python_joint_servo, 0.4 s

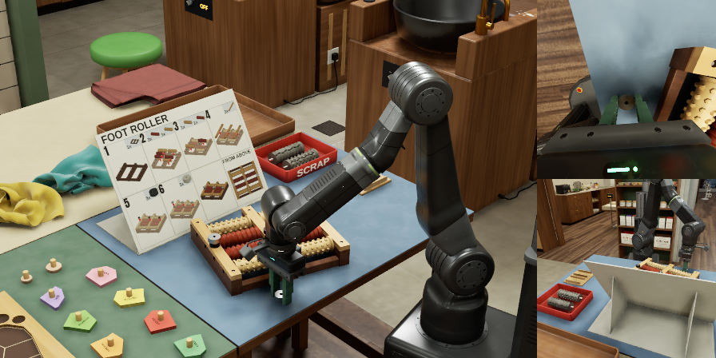R joints -51 24 102 0 54 -24, 358 260 16, 0 0 -100, 97 -26 0, 29. Torso joints 299. Base. Camera -529 1541 1168, 51 -71 -48, -81 -58 -1
arm.servo_j([-0.884, 0.417, 1.787, -0.003, 0.938, -0.423])
arm.gripper.move(0.029)
torso.move(0.299)
base.move(0.000, 0.000, 0.000)

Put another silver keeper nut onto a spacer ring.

arm.servo_j([-0.819, 0.311, 1.684, -0.002, 1.143, -0.903])
arm.gripper.move(0.017)
